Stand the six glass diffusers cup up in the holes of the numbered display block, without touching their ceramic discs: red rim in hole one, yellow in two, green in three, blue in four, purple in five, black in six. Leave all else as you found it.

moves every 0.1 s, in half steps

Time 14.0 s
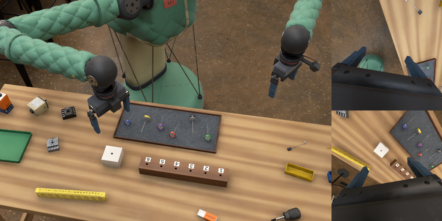C551 R451740437500600500572500570110e351710510 L595755483500600500429500430110e637716603

R497496504 L499496503
R497490504 L499492503
R500478504e507484492 L499480503e492490488
R500462504e507466492 L500462504e492472488
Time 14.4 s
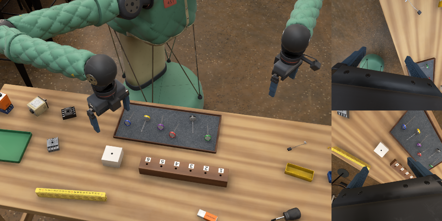C551 R451737436500600500572500570110e351709510 L595753483500600500429500430110e637715603

R498448505e507454492 L500448504e492460488
R498442505e509452491 L500442504e491458487
R499446503e509452491 L499446503e490460485
R499450503e509452491 L501448502e491460487
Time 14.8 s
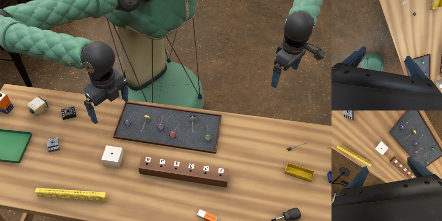C551 R451726436500600500572500570110e351699510 L595741484500600500429500430110e637704603

R497454504e507456492 L501454502e491462487
R498458505e505458493 L499458503e492462488
R498472505e505472493 L497474504e494476487
L500490504
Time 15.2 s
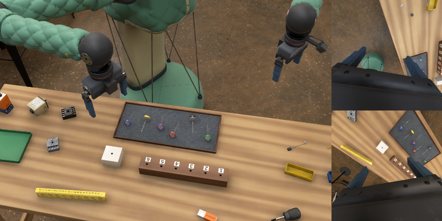C551 R451720437500600500572500570110e350690510 L595735484500600500429500430110e637696603

hold
hold
hold
hold
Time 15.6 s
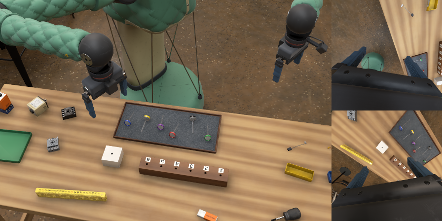C551 R451720436500600501572500570110e351690510 L595735483500600500429500430110e637696603

R525508519500478500460e517470494
R555524533500452500460e526468485
R579540545502434499460e536474473
R585552549503426496460e540480469
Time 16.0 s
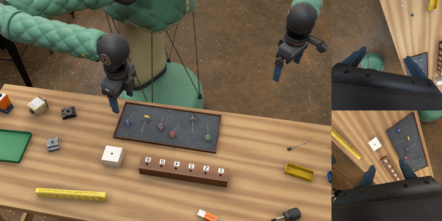C551 R463726443500600501543499590056e354685508 L596735484500600500429500430110e637696603

R586562551503422496460e546480466
R583568550501420497476
R582578546500418496500
R579586545502418495500
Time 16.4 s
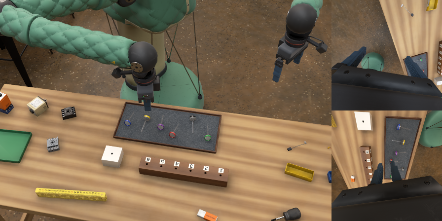C551 R480742452501600502486498599021e362682502 L595735483500600500429500430110e637696603

R576596545502416495500
R571604543502414495500
R564610537502414495500
R558614536501412493500
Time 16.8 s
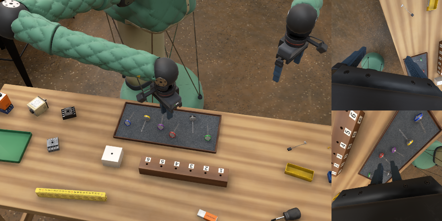C551 R495765460501600505431497572021e374679494 L596735484500600500429500430110e637696603

R547606530501420493500 L499496503
R530586520499438494500
R514556511498460496500
R504524507
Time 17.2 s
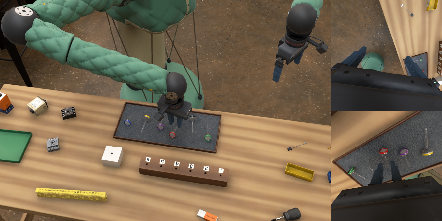C551 R501781463502600505408499540021e384681488 L595735483500600500429500430110e637696603

R500502504499496498500
hold
hold
hold
R499496503
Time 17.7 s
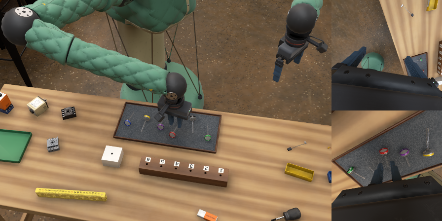C551 R501781463502600505408500540021e384681487 L596735484500600500429500430110e637696603

R497492504
hold
hold
hold
hold
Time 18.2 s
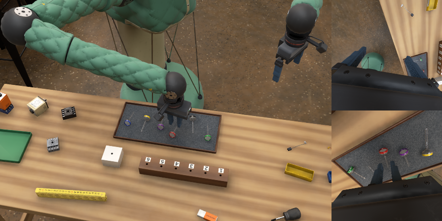C551 R500781463502600505408500540021e383681488 L595735483500600500429500430110e637696603

R501512502500500500497
R502528504
R502532504
R500526504
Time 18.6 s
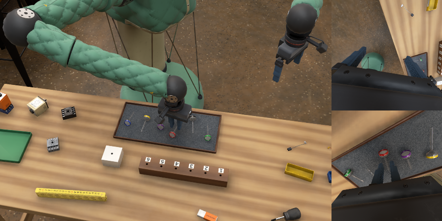C551 R501786463502600505408500540018e385682486 L595735483500600500429500430110e637696603

R499518503502500499497
R499510503
R499502503500500500497
hold
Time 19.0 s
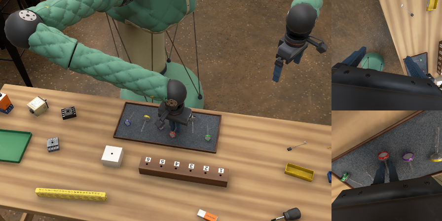C551 R501789463502600506408500540012e386683486 L595735483500600500429500430110e637696603

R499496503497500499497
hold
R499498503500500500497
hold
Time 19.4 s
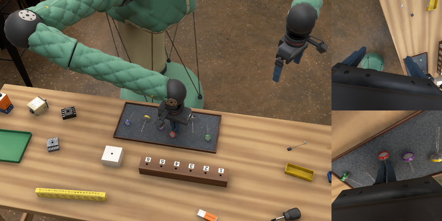C551 R501789463503600506408500540005e386683486 L595735484500600500429500430110e637696603

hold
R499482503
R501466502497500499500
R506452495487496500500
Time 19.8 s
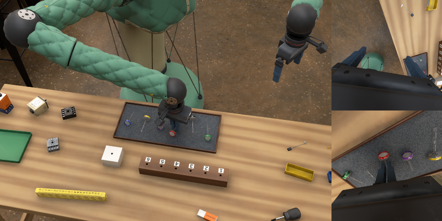C551 R501786463503600505408501540005e385682487 L595735483500600500429500430110e637696603

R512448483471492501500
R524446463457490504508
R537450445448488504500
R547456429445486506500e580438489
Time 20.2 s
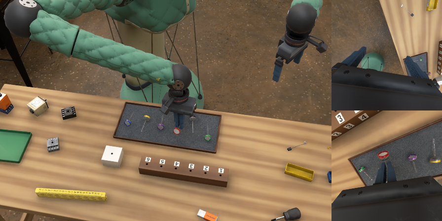C551 R506776456501598479406508532005e390672488 L595735484500600500429500430110e637696603

R551464423445486506500e589446486
R552470420445486507500e599454484
R554474421445486510500e606462480
R556476420445488510500
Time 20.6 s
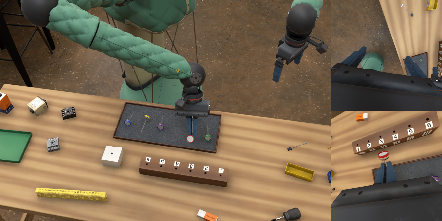C551 R516770439500582443402513518005e407661486 L595735483500600500429500430110e637696602

R557480418443488511500
R555482418444490513500
R555486418442492514500e615524467
R553490422445494514500e598554459
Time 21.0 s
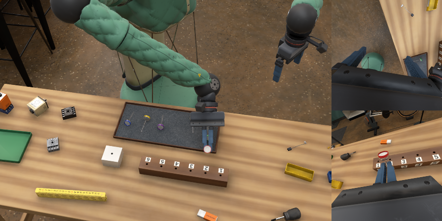C551 R528767421499554416401508507005e429658482 L596735484500600500429500430110e637696603

R547498425446494514500e602558462
R537504444454494512500e585556468
R525510465467496510500e559562470
R510516484480500505500e535554476
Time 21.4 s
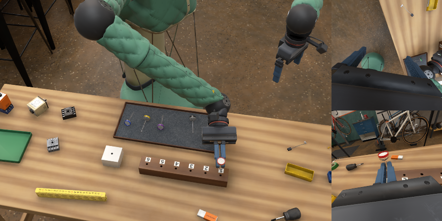C551 R537768409499525403400501502005e443669476 L595735483500600500429500430110e636696602

R503516496
R499510503
R497506504
hold
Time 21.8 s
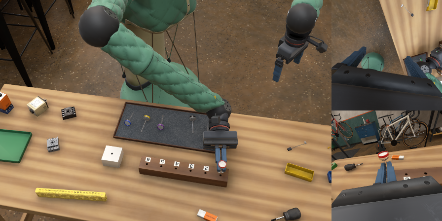C551 R537771408498522402400500502005e445672474 L595735484500600500429500430110e637695603

hold
hold
R501500502494500501500
R501502502487500500500
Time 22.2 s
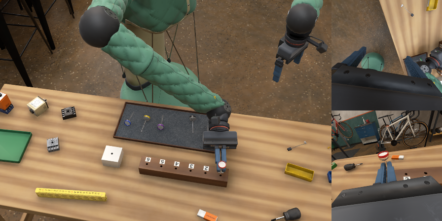C551 R537772408498520402400500502005e446673474 L595735484500600500429500430110e637696603

R502506504
R500506504496500500500
R499506503
R499506503
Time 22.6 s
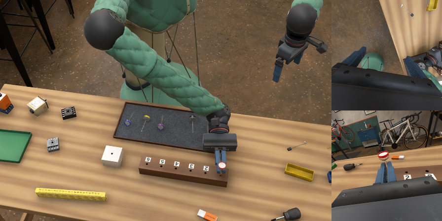C551 R537774408498516401400500502005e449674474 L595735483500600500429500430110e637696603

R499504503
hold
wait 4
R500494504
hold
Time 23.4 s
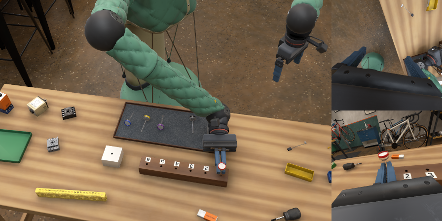C551 R537775408498516401400500502005e449675473 L595735483500600500429500430110e637696603

hold
hold
R501500502
R501504502
R499506503
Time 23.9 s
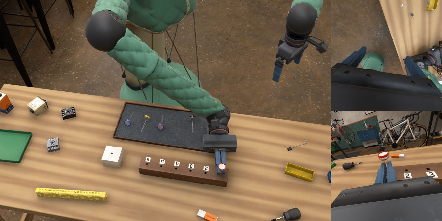C551 R537776408498516401400500502005e450675473 L595735483500600500429500430110e637696603

R499506503500500500521
R499504503
hold
hold
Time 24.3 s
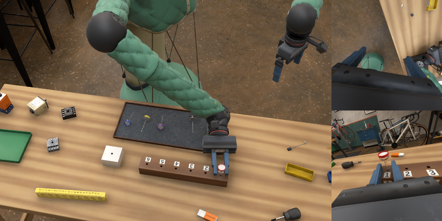C551 R537777408498516401400500502026e450676473 L595735483500600500429500430110e637696603

hold
hold
hold
R500496504
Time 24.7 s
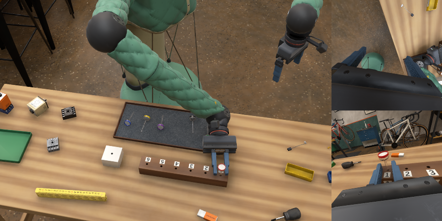C551 R537777408498516401400500502026e450676473 L595735483500600500429500430110e637696603

R500494509
R500490522
R500486536501500497500
R496482540507504479500
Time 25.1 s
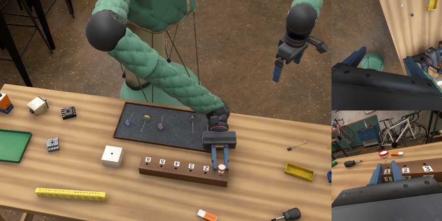C551 R537776413498517401400502502026e450675473 L595735483500600500429500430110e637696603

R488476539516510456500
R472476543524516436500
R461478551529522425500e403528498
R449484555532528421500e410510507
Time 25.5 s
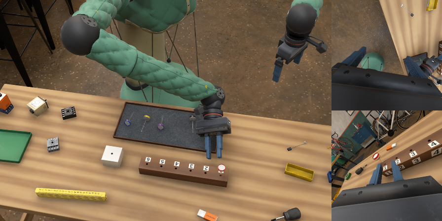C551 R531772422498536407413546519026e431678473 L595735483500600500429500430110e637696603

R447486556530534422500e419502512
R444490553530538427500e411524511
R439494553532544426500e406530514
R434496551533548427500e406530518
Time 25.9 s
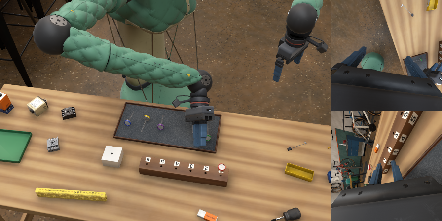C551 R519771433498557418458574552026e410681477 L595735484500600500429500430110e637696603

R436496550531552433500e408542517
R434498551532556435500
R434500551532560439500
R434502551532564444500
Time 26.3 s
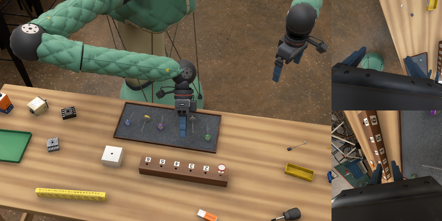C551 R505771444498575434518565573026e387693482 L595735483500600500429500430110e637696603

R434502551530566449500
R433502549531570451500
R431504550531572455497
R432506548531574460500
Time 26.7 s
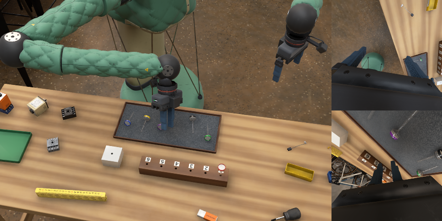C551 R491772454498589454572534561023e370707490 L595735483500600500429500430110e637696603

R434508547531578464500
R438510545532578470500
R438512545532580475500
R438516542532584479500
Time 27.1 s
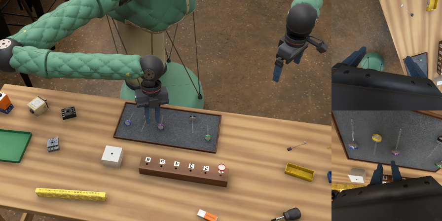C551 R478775463498597476599505514023e357721499 L595735483500600500429500430110e637696603

R446518539530582485497
R461520529526566489500
R476518519520548495500e493510508
R488512508511526499500e501488497
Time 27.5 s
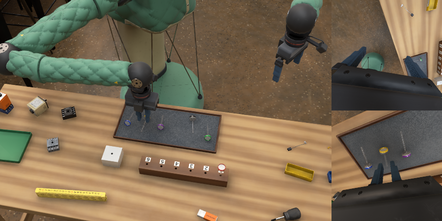C551 R471779468499600493596499474020e350731505 L595735483500600500429500430110e637696603

Re504484494
hold
hold
hold
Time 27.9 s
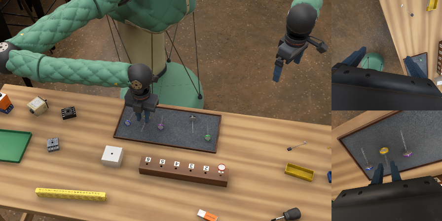C551 R471780468498600495595500470020e350730505 L595735483500600500429500430110e637696603

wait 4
R502496504
hold
hold
hold
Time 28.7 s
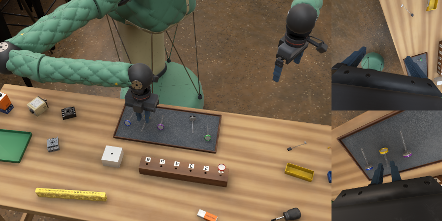C551 R471780468498600495595500470020e350730505 L595735483500600500429500430110e637696603

R499514503500502500497
R498532501
R498534501
R498528501498500501497
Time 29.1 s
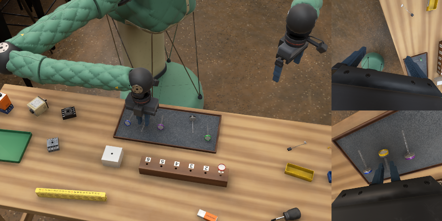C551 R471786467498600495595500469017e350730505 L595735483500600500429500430110e637696603

R499518503
R501510502500500500497
hold
R499498503499500498497
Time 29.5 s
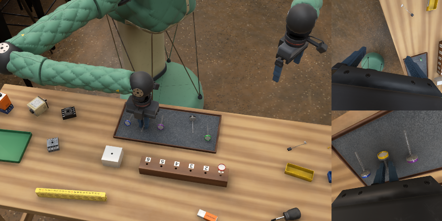C551 R471789467497600495595501469011e351730505 L595735483500600500429500430110e637696603

hold
R499496503500500500497
hold
hold
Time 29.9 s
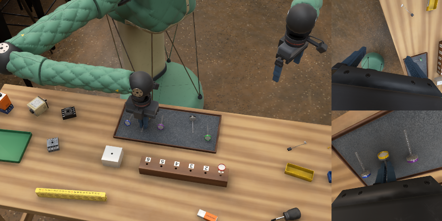C551 R471789467498600495595500469005e350731505 L595735483500600500429500430110e637696603

hold
hold
R500482504500500500508
R501466502498496501500
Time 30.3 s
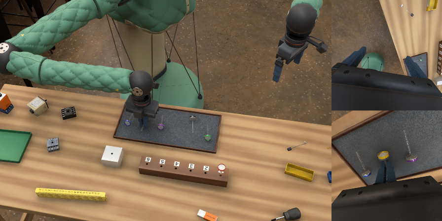C551 R471787467498600495595500469005e350731505 L595735483500600500429500430110e637696603

R505458497492478502500
R510458493485456505500
R520460481476436510500
R531460469471424514500
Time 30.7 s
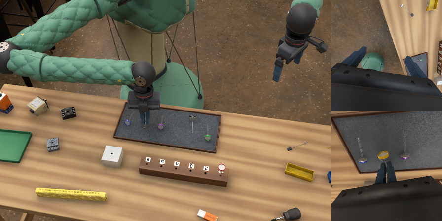C551 R474779464497598481600503503005e352729504 L595735484500600500429500430110e637696603

R542462459470418520500
R546468454470418524500
R548472453470418529500
R549476451470420533500
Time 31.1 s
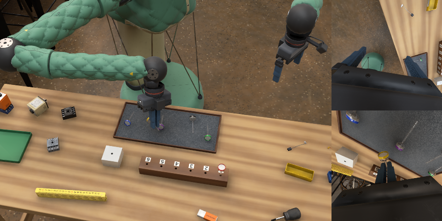C551 R482774455497592462583523550005e359719497 L595735483500600500429500430110e637696603

R551478450470424538500
R553480449470426542500e564438459
R553480449470430547500e567442460
R550482448470432551500
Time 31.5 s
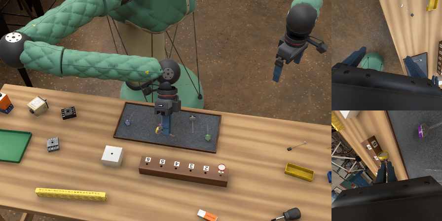C551 R494770443497579439529559576005e370707489 L595735483500600500429500430110e637696603

R551484450471434553500
R553486449469436558500
R553486449471442562500e588438465
R553488449470446564500
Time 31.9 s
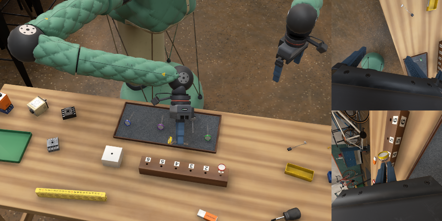C551 R504768433497565424475573564005e385694483 L595735483500600500429500430110e637696603

R552490447469448567500
R551490450470452569500
R549490451472458573500e616436477
R550492452471462575500
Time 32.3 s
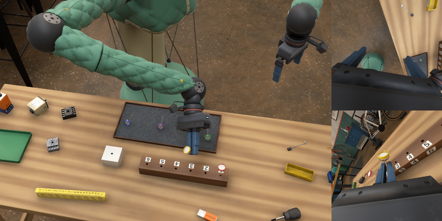C551 R516767420498544410418551527005e405680478 L595735483500600500429500430110e637696603

R546496454470466578500
R544498458469470576500
R532504470476480564500
R521508483481486547500
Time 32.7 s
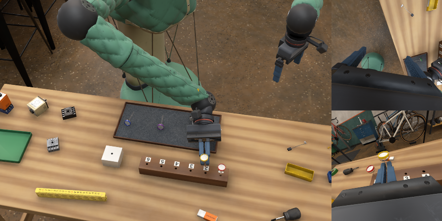C551 R524768412498526404401511505005e430668477 L596735483500600500429500430110e637696603

R508512494490494525500
R502516499
R498514501
R499506503
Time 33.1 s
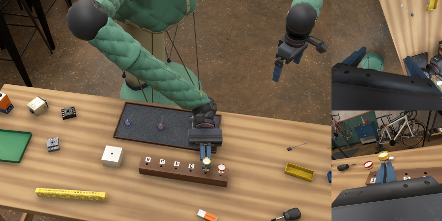C551 R525772410498522402400500502005e438668477 L595735483500600500429500430110e637696603

hold
hold
hold
hold
R499496503
